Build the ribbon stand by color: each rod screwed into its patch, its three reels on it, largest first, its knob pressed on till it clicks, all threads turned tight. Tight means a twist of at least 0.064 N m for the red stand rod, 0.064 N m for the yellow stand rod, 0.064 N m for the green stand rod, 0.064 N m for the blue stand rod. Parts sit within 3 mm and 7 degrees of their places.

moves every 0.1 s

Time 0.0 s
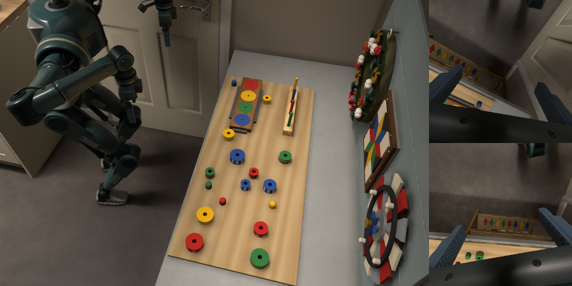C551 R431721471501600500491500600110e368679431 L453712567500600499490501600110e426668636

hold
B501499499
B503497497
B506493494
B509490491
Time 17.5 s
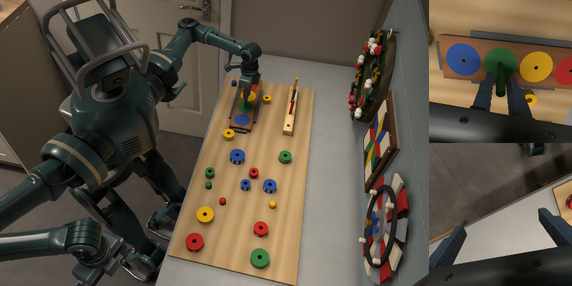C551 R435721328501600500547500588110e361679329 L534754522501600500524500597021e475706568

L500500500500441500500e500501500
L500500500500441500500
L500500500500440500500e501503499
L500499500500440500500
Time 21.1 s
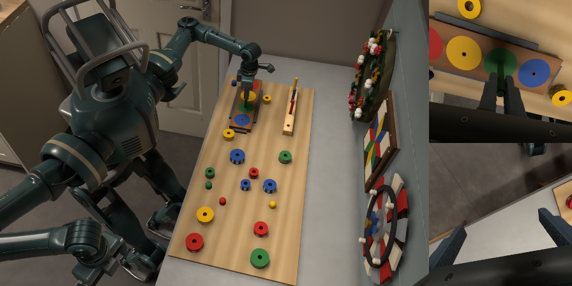C551 R435721328501600500547500588110e361679329 L534754522500600500474500404011e475705568

L501501500500535500500
L500500500500514500500
hold
L500500500500496500500
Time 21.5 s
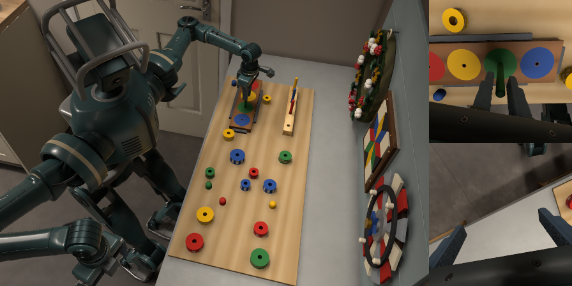C551 R435721328501600500547500588110e361679329 L534754522500600500454500411021e475705568

L500500500500476500500e501504499
L500500500500454500500
L500500500500443500500
L500500500500441500500e500500500
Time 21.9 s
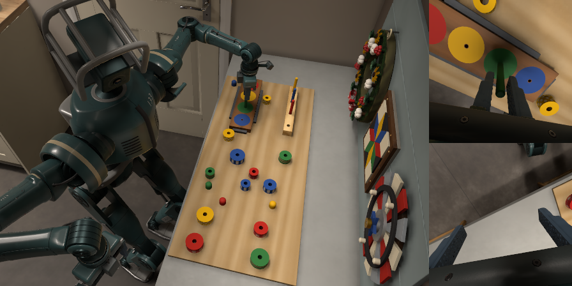C551 R435721328501600500547500588110e361679329 L534754522500600500507500400021e475705568

L500500500500441500500
L500500500500440500500e501503499
L500500500500440500500
L500500500500441500500
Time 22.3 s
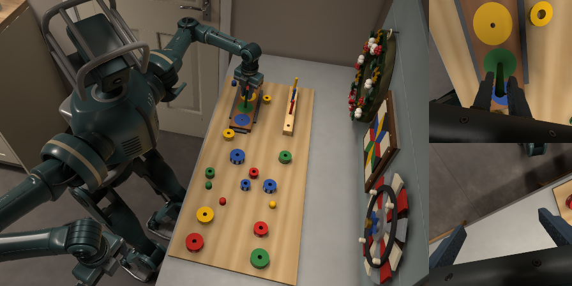C551 R435721328501600500547500588110e361679329 L534754522501600500587499450021e475706568

L500500500500441500500e501501499
L500500500500441500500
L500500500500441500500
L500500500500441501500e501501500
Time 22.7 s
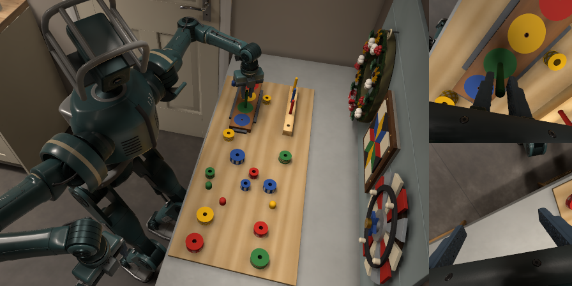C551 R435721328501600500547500588110e361679329 L534754522501600500597499523021e475705568

L500500500500441500500
L500500500500441500500
L500500500500441500500e501502499
L500500500500441500500
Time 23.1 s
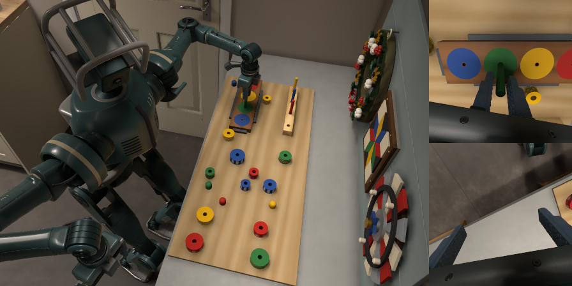C551 R435721328501600500547500588110e361679329 L534754522500600500544500590021e475706568

L500500500500441500500
L500500500500441500500e500501500
L500500500500441500500
L500500500500441500500
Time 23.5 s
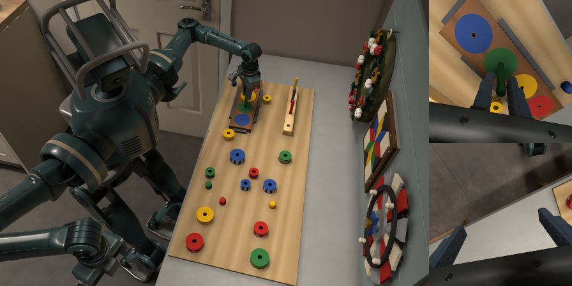C551 R435721328501600500547500588110e361679329 L534754522500600500451500587021e475706568

L500500500500440500500e500502500
L500500500500441500500
L500500500500441500500
L500500500500445500479e501501499
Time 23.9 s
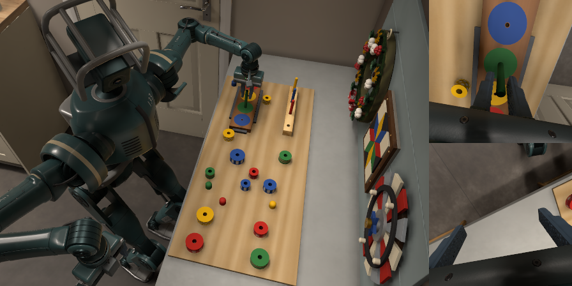C551 R435721328501600500547500588110e361679329 L534754522500600500402500519021e475706568

L500500500500464500500
L500500500
hold
hold
hold
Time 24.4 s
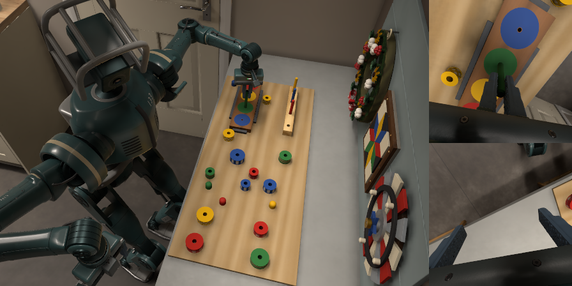C551 R435721328501600500547500588110e361679329 L534754522500600500400500498011e475707568

L500500500500524500500
L500500500500548500500
L500500500500559500500e500501500
L500500500500559500500
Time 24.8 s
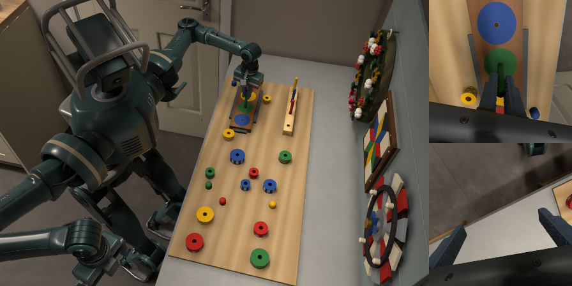C551 R435721328501600500547500588110e361679329 L534754522500600500420500560011e475706568

L500500500500558500500
L500500500500560500500e500500500
L500500500500559500500
L500500500500559500500
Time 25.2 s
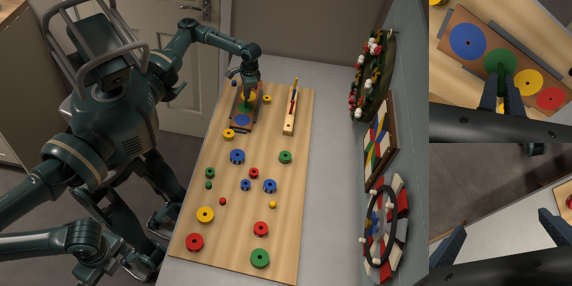C551 R435721328501600500547500588110e361679329 L534754522500600500483500599011e475706568

L500500500500560500500e500500500
L500500500500559500500
L500500500500559500500
L500501500500559500500e500499500
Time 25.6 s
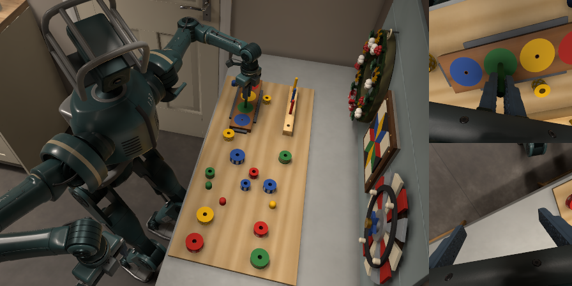C551 R435721328501600500547500588110e361679329 L534754522500600500573500569011e475706568

L500500500500560500500
L500500500500559500500e501502499
L500500500500560500500
L500500500500559500500
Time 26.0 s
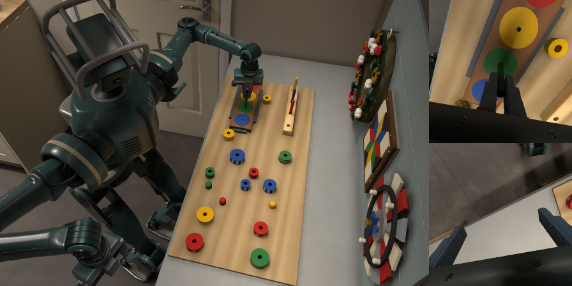C551 R435721328501600500547500588110e361679329 L534754522501600500599499488011e475706568

L500501500500558500500e500499500
L500501500500558500500
L500500500500559500500e501502499
L500500500500560500500
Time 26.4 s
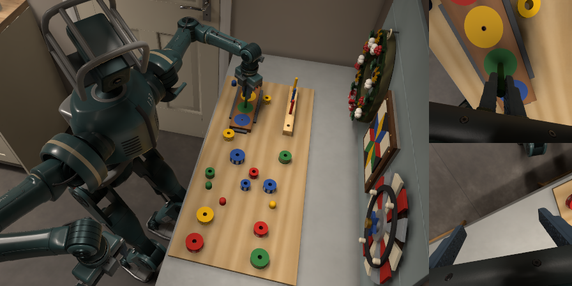C551 R435721328501600500547500588110e361679329 L534754522500600500556500417011e475705568

L500500500500560500500
L500501500500558500500e500499500
L500501500500560500500
L500501500500555500510e501502499
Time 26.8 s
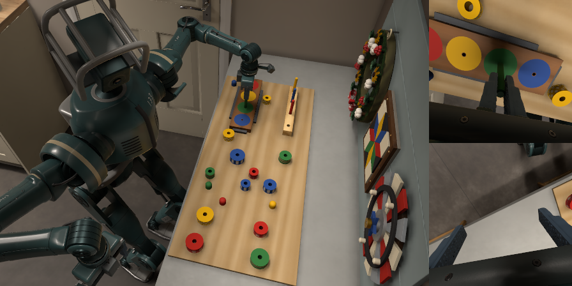C551 R435721328501600500547500588110e361679329 L534754522501600500473500404011e475705568

L500501500500535500500
L500500500500513500500
hold
L500500500500496500500
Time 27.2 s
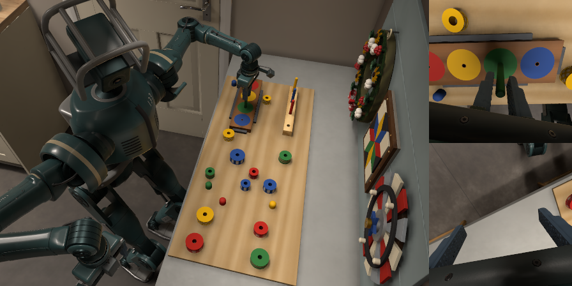C551 R435721328501600500547500588110e361679329 L534754522500600500454500411021e475706568

L500500500500476500500
L500500500500454500500
L500500500500443500500e500501500
L500500500500441500500
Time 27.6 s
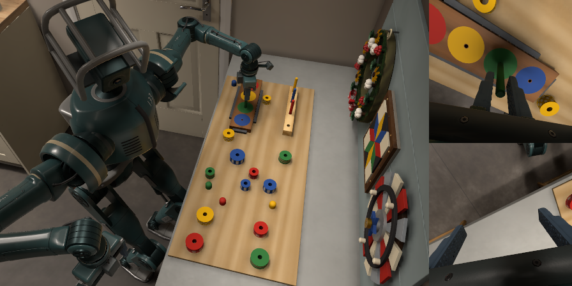C551 R435721328501600500547500588110e361679329 L534754522500600500518500402021e475705568

L500500500500440500500
L500500500500441500500e501503499
L500500500500441500500
L500500500500441500500
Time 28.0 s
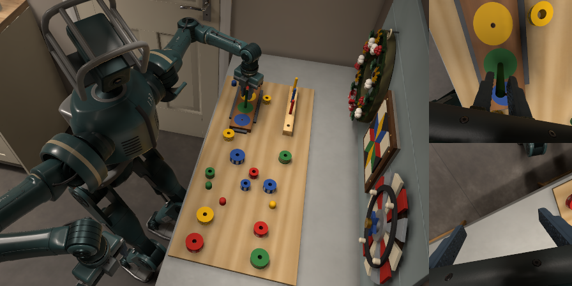C551 R435721328501600500547500588110e361679329 L534754522501600500581499441021e475706568

L500500500500441500500e500500500
L500499500500441500500
L500500500500441500500
L500500500500440500500e500500500
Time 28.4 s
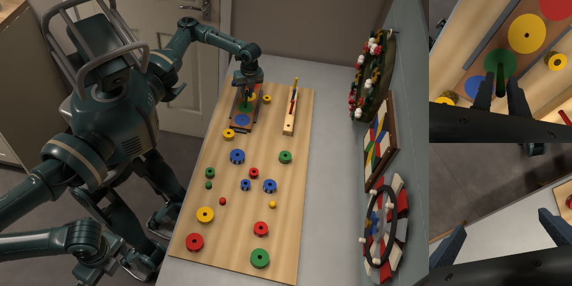C551 R435721328501600500547500588110e361679329 L534754522501600500594500534021e475705568

L500500500500440500500
L500500500500440500500e501503499
L500500500500441501500
L500500500500441500500
